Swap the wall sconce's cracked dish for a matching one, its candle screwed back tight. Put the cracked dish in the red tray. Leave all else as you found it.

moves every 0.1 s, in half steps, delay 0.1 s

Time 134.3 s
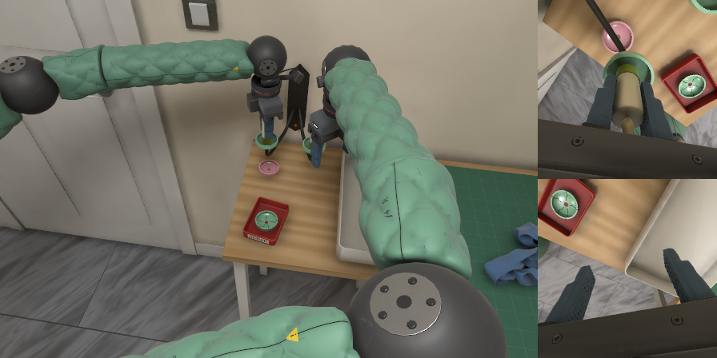C548 R534653403500600500585500552074e527576277 L498670441500600500533500405024e372619418

L496496498500426500500
L496496498500406500500
L496498498500396500500
L498498499500394500500
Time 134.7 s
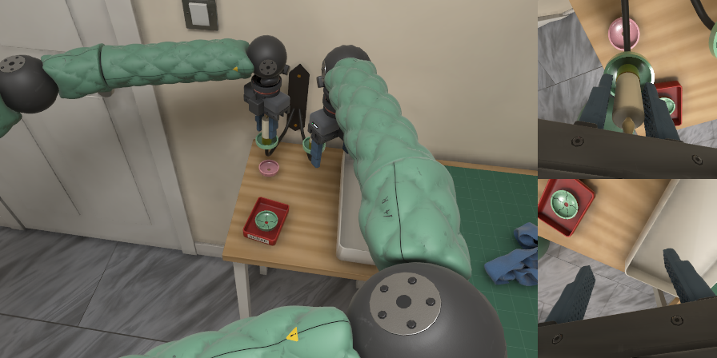C548 R534653403500600500585500552074e527576277 L498670441500600500579500439032e372618418

L498496499500394500500
L497496497500392500500
L497496497500392500500e522500483
L496496498501394498500
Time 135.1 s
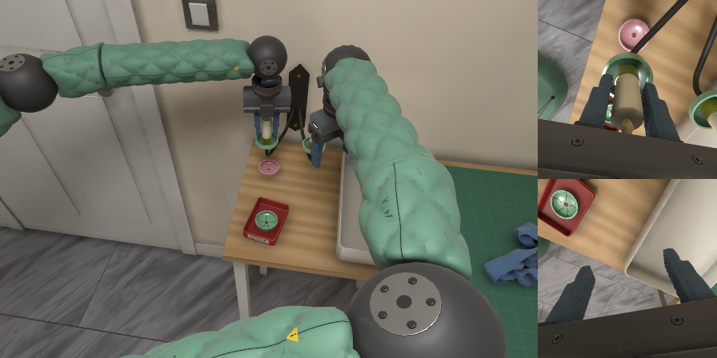C548 R534653403500600500585500552074e527576277 L498670441500600499599500513032e372617418

L496494498503394499500
L496496498500394500500
L496496498500392500500
L496498498500394500500
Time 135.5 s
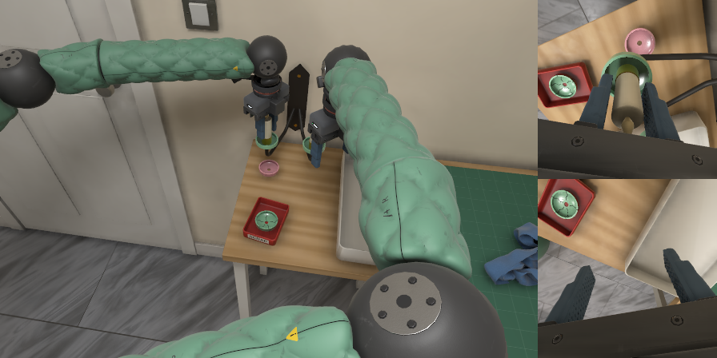C548 R534653403500600500585500552074e527576277 L498670441500600500569500573032e372614417

L496498498500392500500
L496496498500394500500
L496494498500392500500
L497496497501394498500
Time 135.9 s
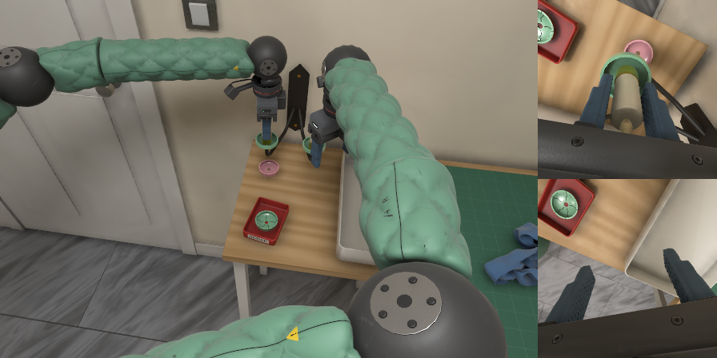C548 R534653403500600500585500552074e527576277 L498670441500600500497500600032e372613417

L496496498501394498500
L496496498500398500500
L498496499500414500500
L499498497500440500486
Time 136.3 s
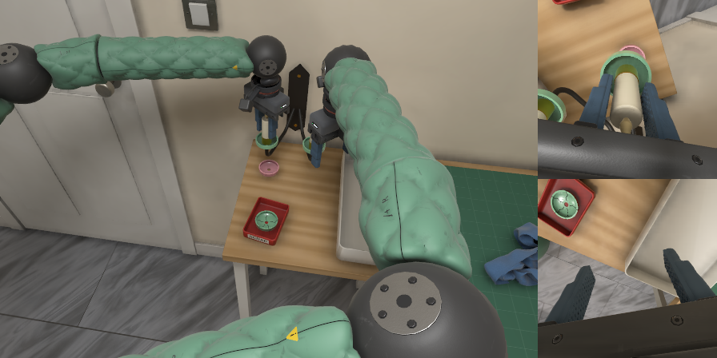C548 R534653403500600500585500552074e527576277 L498670441500600500429500570032e372611417

L496498498500484500500
L496496498500528500500
L496496498500564500500
L496496498500586500500
